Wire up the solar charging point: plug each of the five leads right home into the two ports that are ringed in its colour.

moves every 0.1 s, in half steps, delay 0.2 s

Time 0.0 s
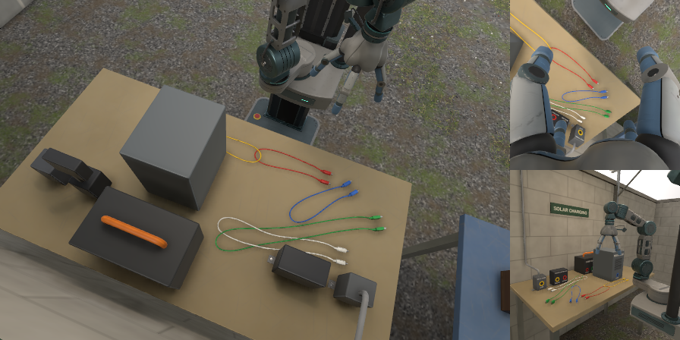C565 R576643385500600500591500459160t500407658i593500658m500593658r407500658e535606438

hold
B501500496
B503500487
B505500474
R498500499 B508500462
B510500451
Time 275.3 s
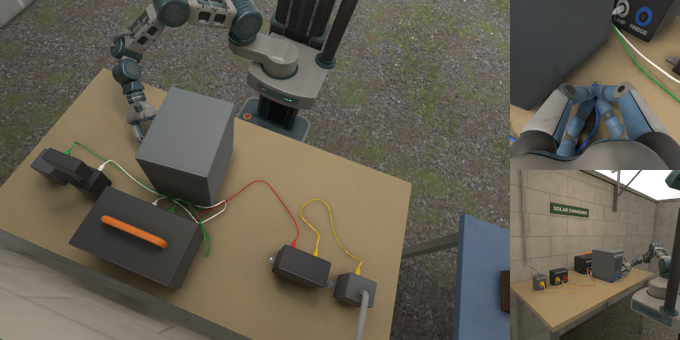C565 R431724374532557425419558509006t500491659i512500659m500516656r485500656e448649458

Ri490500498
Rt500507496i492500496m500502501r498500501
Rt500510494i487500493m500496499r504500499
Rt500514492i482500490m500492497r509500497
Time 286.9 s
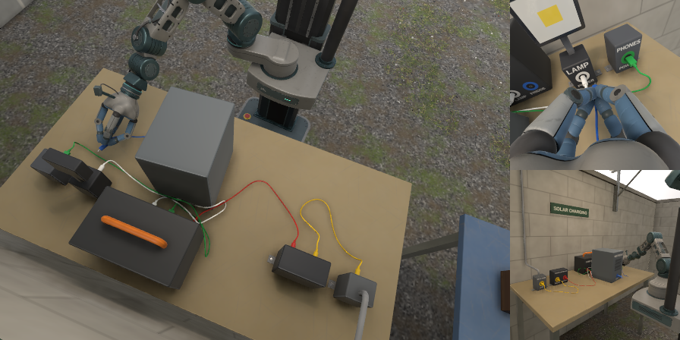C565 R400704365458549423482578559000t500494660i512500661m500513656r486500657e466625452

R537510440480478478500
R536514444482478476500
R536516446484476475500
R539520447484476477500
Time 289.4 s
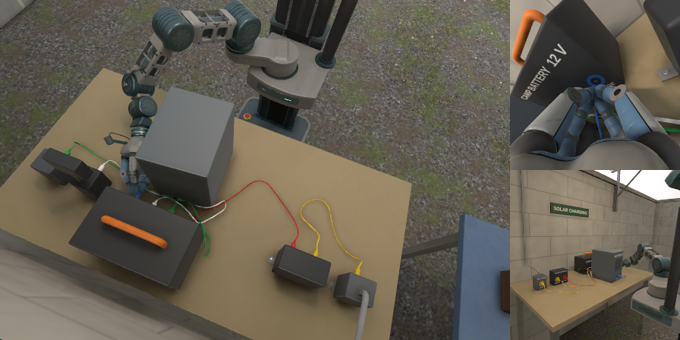C565 R426714332501527404505596527000t500494660i512500661m500513656r486500657e453651434

R498500492
R499500494
hold
hold
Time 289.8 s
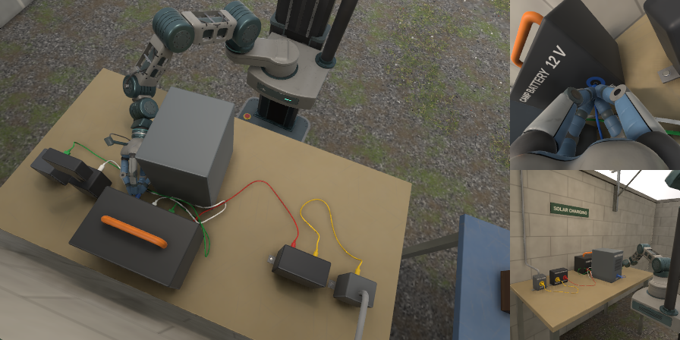C565 R425714331500527404505596527000t500494660i512500661m500513656r486500657e453651433

R498500492
R497500488
R497500486
R497498486
hold
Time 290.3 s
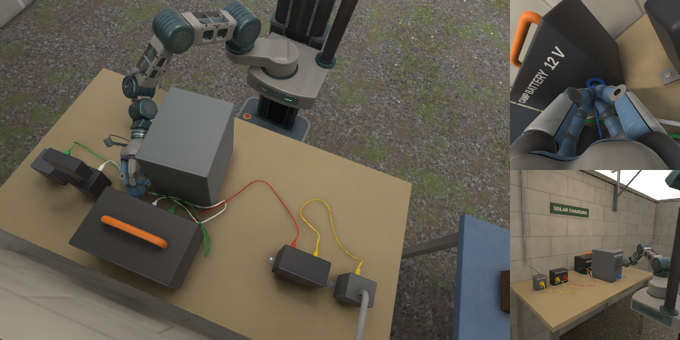C565 R425714330500527404505596527001t500494660i512500661m500514656r486500656e453652433

hold
hold
R495498489
hold
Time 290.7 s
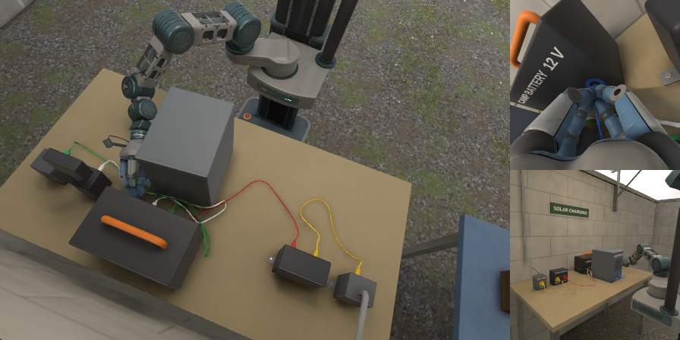C565 R425714329500527404505596527001t500494660i512500661m500514656r486500656e453652432

R495496487
R495498487t500511494i482500491m500494497r507500497
Rt500512493i481500490m500492496r508500496
Ri480500489m500491496r510500496
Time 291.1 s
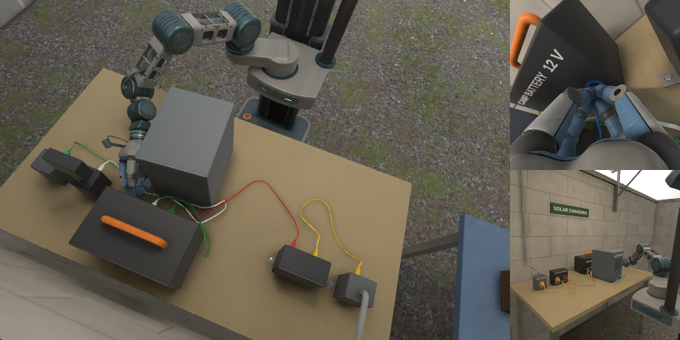C565 R424714328500527404505596527001t500494660i512500661m500514656r486500656e452652432

Rt500513493i479500488m500490495r511500495
Rt500514492i477500487m500489494r512500494
Rm500488494
Rt500507494i484500490m500492496r508500496
R499500494t500495497i498500494m500500499r501500499
Rt500487498i507500496m500505501r495500501
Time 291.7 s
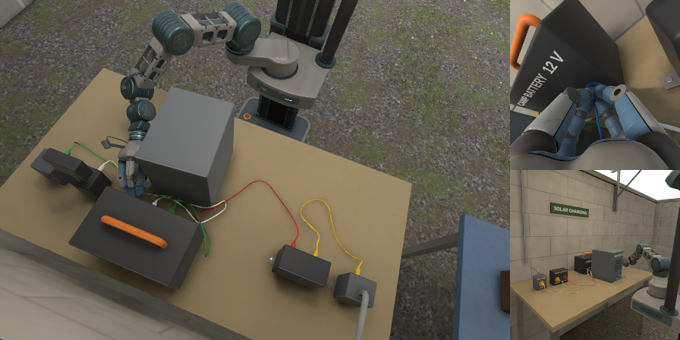C565 R424714328500527404505596527001t500494659i511500661m500514656r486500656e452652432

R499498496t500488499i508500497m500506501r494500501
R500498498i506500499m500506502
R499498502r496500501
R495494505m500503501r499500500
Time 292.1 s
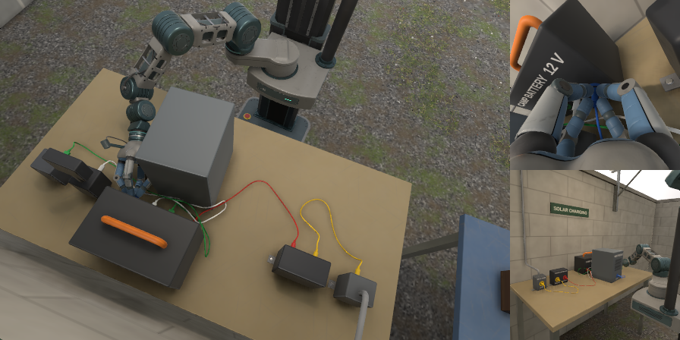C565 R424714328500527404505596527018t500482657i518500657m500519657r481500657e452652432

R490490509m500502501
R485484514m500499500r501500500
R482476521
R489468530
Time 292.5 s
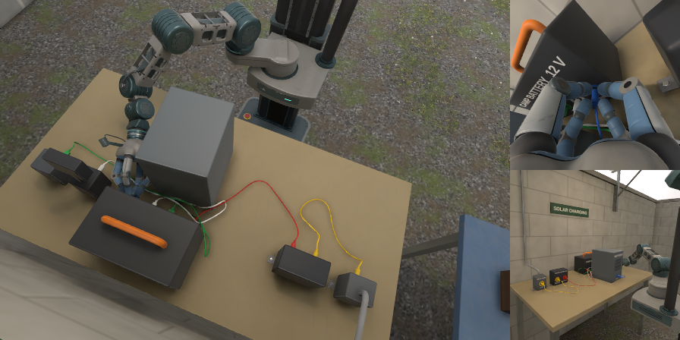C565 R422712330500527404505596527021t500481657i519500657m500521658r480500657e452651433

R495464540502498500500
R499460556505494503500
R501462570508490508500t500494500i506500500m500506500r494500500e506464560
R505468579513484511500t500490500i510500500m500510500r490500500
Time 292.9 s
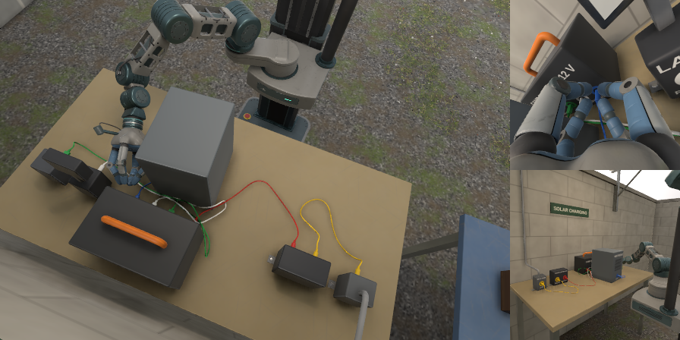C565 R420704338501528404504596528020t500481657i519500657m500520658r480500657e452644441

R508474583517482510500
R507480581519480512500
R507482581520478514500
R507484572517480512500
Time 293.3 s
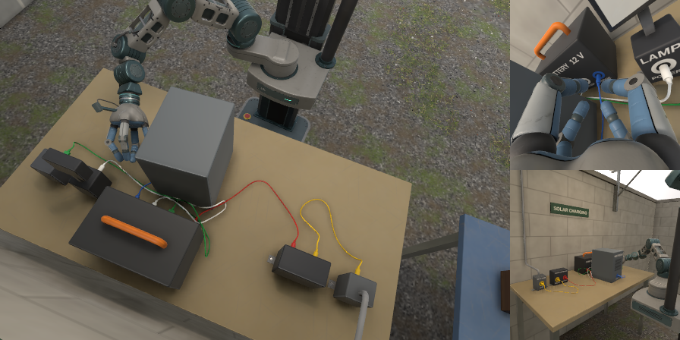C565 R422699356509539409492592539039t500471657i528500657m500529658r471500657e454636454

R507488562514482509500
R507490546512486507500
R502494533510492506500
R502496516
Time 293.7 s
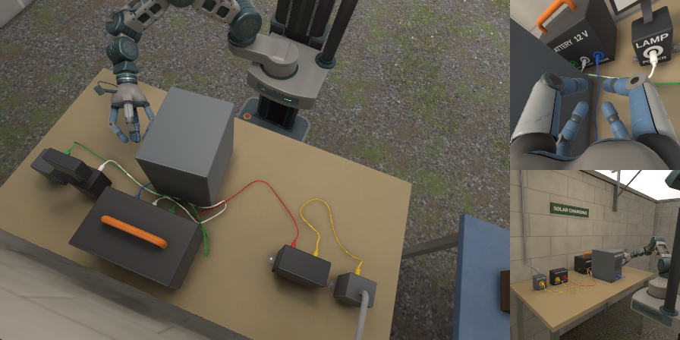C565 R423696370517550415480586547040t500471657i529500657m500529658r471500657e456632461

hold
hold
R501500498500498500500
hold
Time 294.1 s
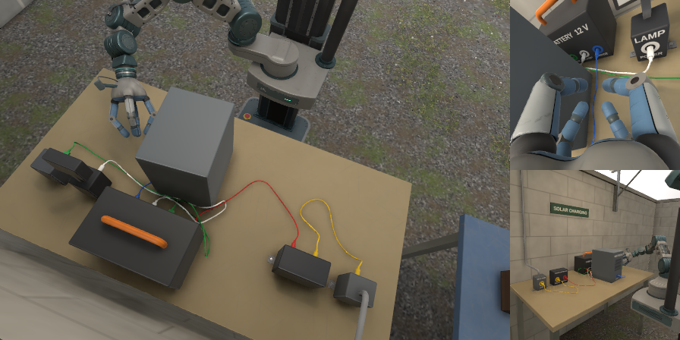C565 R424695372517552416478585548040t500471657i529500657m500530658r471500657e456631462

hold
hold
hold
hold
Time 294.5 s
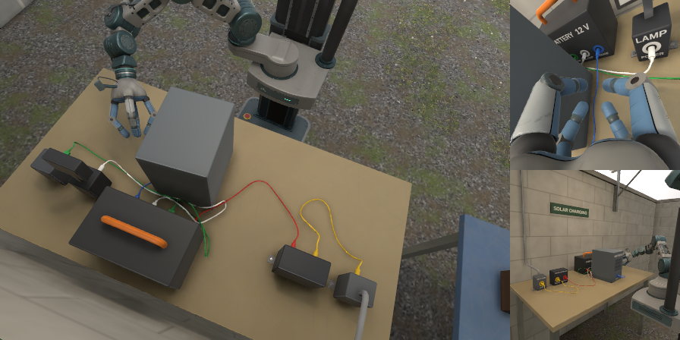C565 R424695372518552416477585548040t500471657i529500657m500530658r471500657e456631462

hold
hold
hold
hold
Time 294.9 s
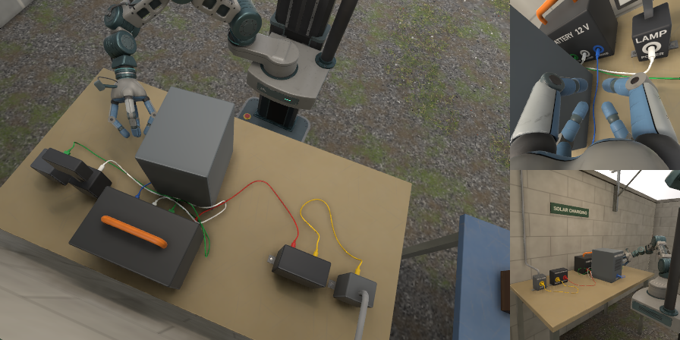C565 R424695372518552416477585548040t500471657i529500657m500530658r471500657e456631462

hold
hold
hold
hold
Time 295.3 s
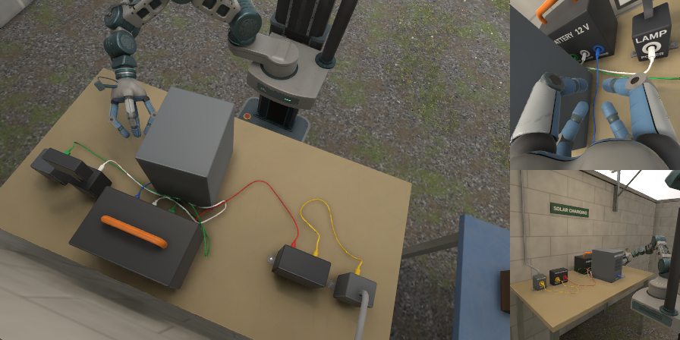C565 R424695372518552416477585548040t500471657i529500657m500530658r471500657e456631462

done
